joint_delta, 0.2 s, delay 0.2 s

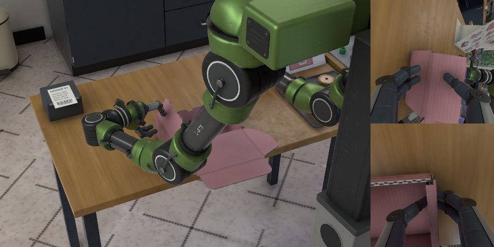R joints -7 20 72 38 -82 99, 597 -95 823, 3 -2 -100, -10 -100 2, 4, tips 0 -11 144, 12 10 144, -12 10 144. L joints 16 23 58 89 -97 71, 622 151 906, 23 -74 -63, -3 -65 76, 43, tips 0 30 145, 12 -30 147, -12 -30 147. Torso joints 676. Base. Camera -666 764 2009, 69 -38 -62, -49 -87 -1

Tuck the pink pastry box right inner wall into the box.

R500501497500501498496t500509497i500488495m500493497 L442527499379498529503t500503501i500500500m500500500 B500500500
